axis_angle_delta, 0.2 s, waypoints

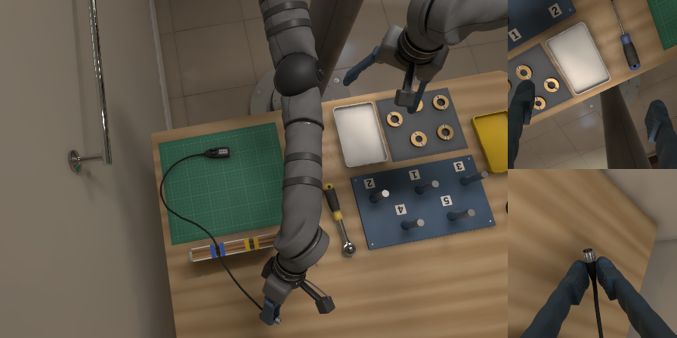R 859 -231 125, 60 -21 -77, 57 -56 60, 9. L 416 2 299, 0 0 -100, -46 -89 0, 124. Camera 726 -259 953, -23 0 -97, 2 100 0

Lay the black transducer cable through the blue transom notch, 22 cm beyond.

right position: 1.9 2.8 -1.4; rotation: -0.62 -0.37 0.69 12.3; gripper: 0.0
left position: 0.0 0.0 0.0
